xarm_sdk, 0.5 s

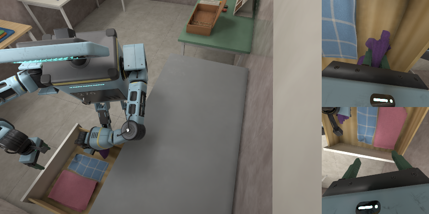R 423 -250 967, 1 -1 -100, 100 0 1, 90. L 300 -73 723, -12 6 -99, -90 42 13, 17. Base. Camera 759 333 1792, -57 2 -82, 9 99 -4
right.set_servo_cartesian([423.3, -249.8, 967.1, 179.3, 0.3, 90.0])
right.set_gripper_position(692)
left.set_servo_cartesian([300.2, -72.6, 723.5, 172.5, 0.2, -115.2])
left.set_gripper_position(134)
base.move(0.0, 0.0, 0.0)

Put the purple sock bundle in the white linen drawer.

right.set_servo_cartesian([423.2, -249.9, 966.5, 179.4, 0.3, 90.0])
left.set_servo_cartesian([294.9, -70.1, 679.7, 172.6, 0.2, -115.1])
left.set_gripper_position(419)
